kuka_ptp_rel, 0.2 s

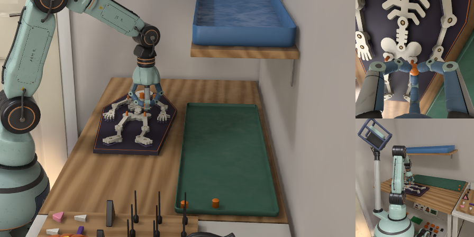R joints -30 -1 112 -8 57 54, 363 185 64, 0 0 -100, 94 -35 -1, 13, tips 0 -15 132, 13 7 132, -12 6 132. Torso joints 28. Base. Camera 567 -1541 745, -5 92 -38, 100 6 1

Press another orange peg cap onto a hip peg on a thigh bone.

PTP_REL {A1 -0.30, A2 0.09, A3 0.02, A4 -0.08, A5 -0.06, A6 0.34}
GRIP(0.0)
